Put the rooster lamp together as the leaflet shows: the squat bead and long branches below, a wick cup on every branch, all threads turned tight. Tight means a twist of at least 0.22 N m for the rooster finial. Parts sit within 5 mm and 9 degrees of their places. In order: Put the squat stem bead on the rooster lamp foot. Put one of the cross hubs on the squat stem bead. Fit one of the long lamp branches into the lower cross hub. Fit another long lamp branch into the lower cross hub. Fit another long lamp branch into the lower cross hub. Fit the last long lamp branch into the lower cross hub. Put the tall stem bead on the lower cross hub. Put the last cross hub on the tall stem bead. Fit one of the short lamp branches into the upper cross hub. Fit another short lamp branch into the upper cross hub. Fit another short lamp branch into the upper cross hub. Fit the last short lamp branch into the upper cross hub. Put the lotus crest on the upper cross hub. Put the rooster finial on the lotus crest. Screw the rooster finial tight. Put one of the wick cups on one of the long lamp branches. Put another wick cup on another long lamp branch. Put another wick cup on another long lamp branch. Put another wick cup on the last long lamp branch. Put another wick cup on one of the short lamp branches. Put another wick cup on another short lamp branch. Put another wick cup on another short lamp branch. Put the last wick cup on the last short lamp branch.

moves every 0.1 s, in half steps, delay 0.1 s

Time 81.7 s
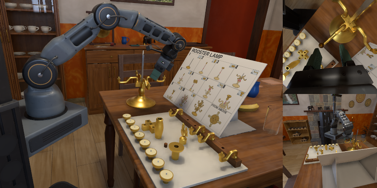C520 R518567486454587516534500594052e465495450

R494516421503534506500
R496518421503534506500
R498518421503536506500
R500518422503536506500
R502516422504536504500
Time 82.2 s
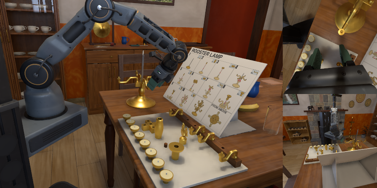C520 R516572464458583535564500577052e463491437

R503518422504536504500
R504518420506534505500
R506518420506534505500
R508518420506536505500
R510520421506536505500
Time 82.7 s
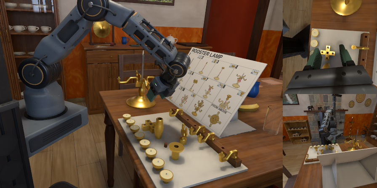C520 R517577442469580552586500551052e463491424

R510520421506536503500
R512520421506536503500
R511524429506534503500
R510526439506530501500
R508524457504522500500
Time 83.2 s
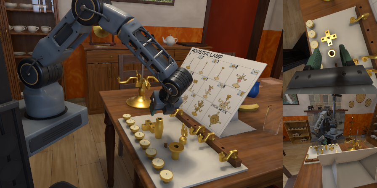C520 R520583421487575565598500519052e463495411

R506522478502514500500
R503516494502508500500
hold
hold
R500500500
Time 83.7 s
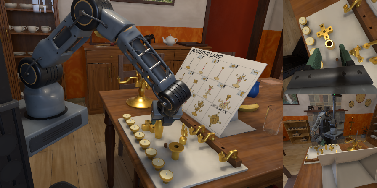C520 R521587417493574567600500510052e464497409

hold
hold
R500508504
R499518510
R499528514
R498534516
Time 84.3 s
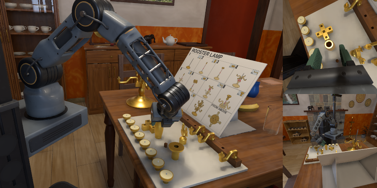C520 R521590419493574567600500510052e466498409

R498534516
R498530516
R499522512
R499514506500500500460
R500506502500500500460
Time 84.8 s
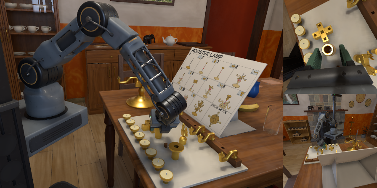C520 R521597422493574567600500510052e468501410

R500504502500500500460
R500502502500500500460
R500500500500500500460
R500500500500500500465
hold
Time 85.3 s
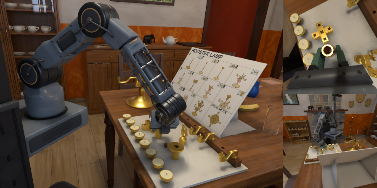C520 R521598422493574567600500510034e469501410

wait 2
R500484500
R500466502
R503444512
R505426527500498500500
R510418545500496500500
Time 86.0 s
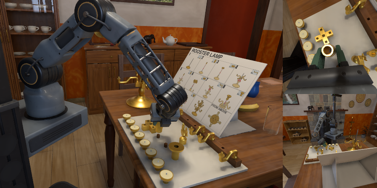C520 R521590424493574567600501510034e466497411

R510420561500494500500
R509426571
R507428575502496500500
R502432579502496500500
R500434580502496500500
